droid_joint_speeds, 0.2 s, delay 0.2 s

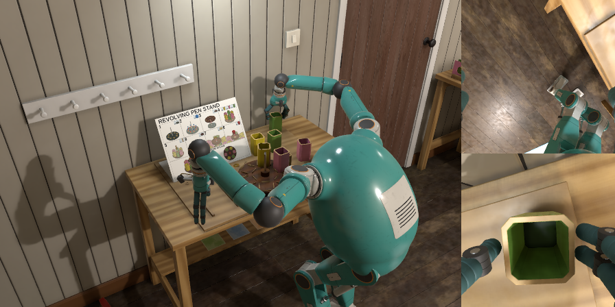R joints 120 69 -78 77 -92 86 -27, 664 -300 880, 22 -10 -97, -46 -89 -1, 68, tips 0 -43 145, 12 42 147, -12 42 147. L joints 116 141 -66 108 -65 110 -53, 262 548 1009, 0 0 -100, 61 -79 0, 126, tips 0 75 145, 12 -74 147, -12 -74 147. Torso joints 330. Base. Camera -673 1273 1998, 61 -57 -55, -69 -72 -3

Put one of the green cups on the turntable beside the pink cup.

[0.00, 0.00, 0.00, 0.00, 0.00, 0.00, 0.00, 0.58, 0.000, 0.016, 0.000, 0.000, -0.015, 0.000, 0.000, -0.016, 0.000, 0.00, 0.00, 0.00, 0.00, 0.00, 0.00, 0.00, 0.00, 0.000, 0.000, 0.000, 0.000, 0.000, 0.000, 0.000, 0.000, 0.000, 0.000, 0.000, 0.000, 0.00]
